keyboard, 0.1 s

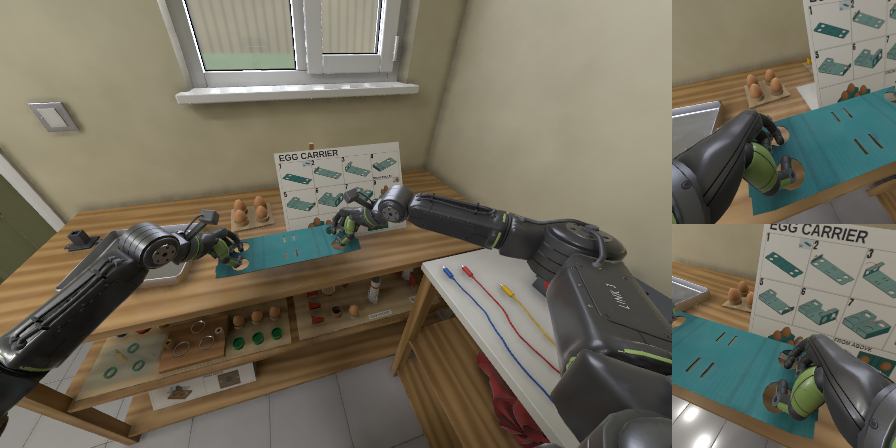R -3 431 491, -48 86 -14, -28 0 96, 10, tips 17 31 106, 17 65 108, 6 45 63, -10 43 55, -22 42 50. L -244 433 423, 48 87 14, 28 0 -96, 9, tips 18 -31 107, 18 -65 108, 6 -45 62, -10 -43 55, -22 -42 50. Base. Camera 518, 0 61 79, 100 0 0

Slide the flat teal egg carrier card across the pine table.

R> d3 f8 x10 L> d1 f8 x9
